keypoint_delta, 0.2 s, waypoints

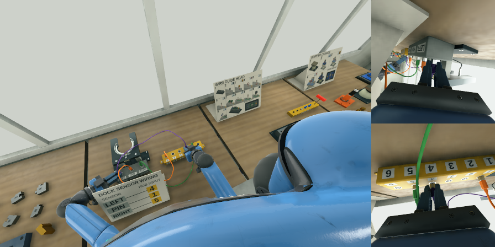R 6 754 355, -38 69 62, -86 -1 -51, 13. L -377 759 200, 58 40 71, -77 -2 64, 13. Base. Camera 1670, 0 81 59, 100 0 0

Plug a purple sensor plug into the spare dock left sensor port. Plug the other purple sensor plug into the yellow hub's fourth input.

R499510502491505490512505503 L500508501510504490490503507 B500500500
